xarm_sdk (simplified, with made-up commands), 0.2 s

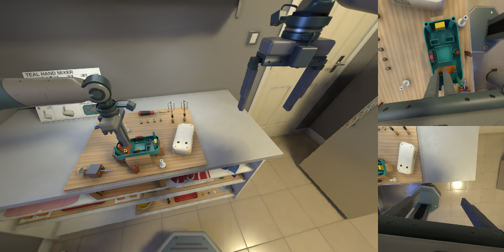R 451 -224 1194, 0 0 -100, 0 -100 0, 128. L 501 284 963, 0 0 -100, -99 -17 0, 12. Base. Camera 138 0 1407, 73 0 -69, 0 -100 0
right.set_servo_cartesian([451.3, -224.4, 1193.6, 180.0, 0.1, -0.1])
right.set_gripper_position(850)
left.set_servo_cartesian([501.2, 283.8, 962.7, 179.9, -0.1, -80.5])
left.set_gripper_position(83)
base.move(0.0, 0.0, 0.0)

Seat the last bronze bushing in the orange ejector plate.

left.set_servo_cartesian([501.3, 284.1, 952.7, 180.0, -0.1, -80.5])
left.set_gripper_position(2)
